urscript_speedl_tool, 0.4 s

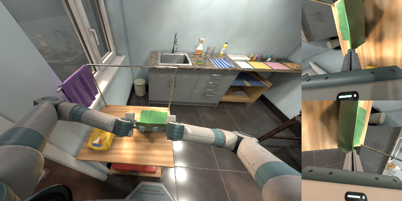R 118 612 379, 5 78 62, 6 -62 78, 3. L -116 613 397, 5 78 62, -6 62 -78, 3. Base. Head 4 45. Camera 1629, 0 71 70, 100 0 0

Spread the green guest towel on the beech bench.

speedl(in_tool([0.000, -0.117, 0.013, 0.03, 0.01, 0.01]), a=5) # right
rq_move(255) # right
speedl(in_tool([-0.001, 0.118, 0.010, -0.03, 0.00, 0.00]), a=5) # left
rq_move(255) # left
set_base([0.000, 0.000, 0.000])
set_head([0.00, 0.00])
